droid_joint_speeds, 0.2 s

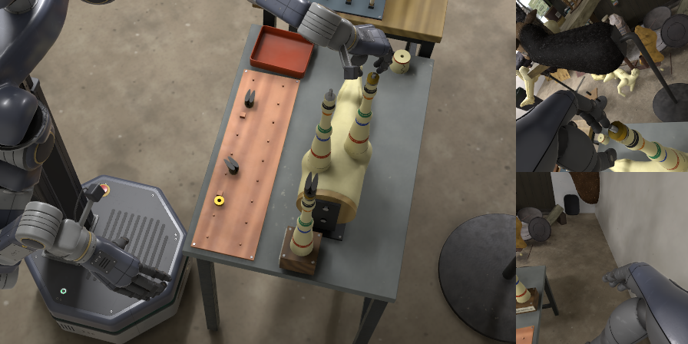R joints 100 43 -48 132 68 -100 42, 350 -336 443, 25 43 -87, 87 -50 0, 96, tips 15 -12 123, 21 106 124, 4 106 125, -13 107 122, -28 104 102. L joints 17 89 -67 56 36 -92 61, 692 199 477, 5 10 -99, -84 -54 -9, 28, tips 15 -25 124, 23 -68 125, 6 -68 125, -10 -40 66, -22 -39 60. Torso joints 678. Base. Camera 685 -826 1847, -11 46 -88, 97 25 1

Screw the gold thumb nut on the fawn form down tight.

[0.00, 0.00, 0.00, 0.00, 0.00, 0.00, 0.00, 0.00, 0.000, 0.000, 0.000, 0.000, 0.000, 0.000, 0.000, 0.000, 0.000, 0.000, 0.000, 0.000, 0.000, 0.000, 0.000, -0.36, 0.05, -0.01, -0.38, -0.07, 0.07, 0.03, 0.71, 0.000, 0.000, 0.000, 0.000, 0.000, 0.000, 0.000, 0.000, 0.000, 0.000, 0.000, 0.000, 0.000, 0.000, 0.000, 0.000, 0.000, 0.000, 0.00]
